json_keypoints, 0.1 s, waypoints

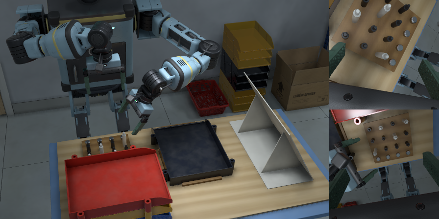R 498 -2 389, 0 0 -100, 0 -100 0, 110. L 446 76 185, -8 -50 -86, -93 -27 25, 110. Base. Camera 1757 -94 1240, -77 19 -60, 24 97 0
{"right": {"points": [498.1, -1.9, 509.0, 498.2, 63.1, 389.0, 498.2, -66.9, 389.0]}, "left": {"points": [456.3, 136.6, 287.8, 385.8, 58.5, 200.9, 506.5, 94.2, 168.3]}, "base": [0.0, 0.0, 0.000]}

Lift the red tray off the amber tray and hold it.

{"right": {"points": [498.1, -2.1, 508.2, 498.2, 62.8, 388.2, 498.1, -67.2, 388.2]}, "left": {"points": [454.3, 109.0, 293.8, 382.5, 46.1, 196.2, 508.7, 69.3, 175.1]}, "base": [-0.3, 0.0, 0.001]}
